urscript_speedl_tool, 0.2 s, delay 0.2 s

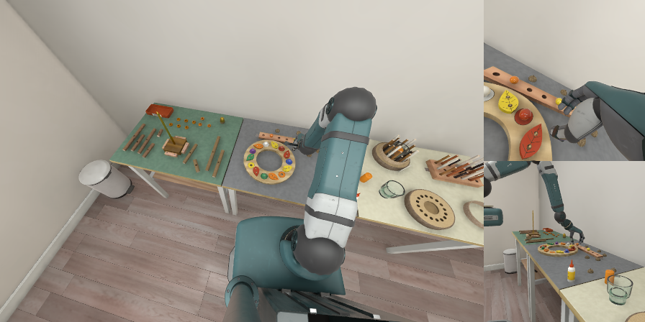R 311 787 596, -10 98 18, 45 -12 89, 35, tips 15 22 125, 24 72 126, 6 72 126. Base. Camera 873, 0 85 53, 100 0 0

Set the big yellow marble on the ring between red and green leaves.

speedl(in_tool([0.002, 0.169, 0.048, 0.22, -0.28, -0.33]), a=5)
rq_move(154)
set_thumb([0.000, 0.000, 0.000])
set_index([0.000, 0.000, 0.000])
set_middle([0.000, 0.000, 0.000])
set_base([0.000, 0.000, 0.00])
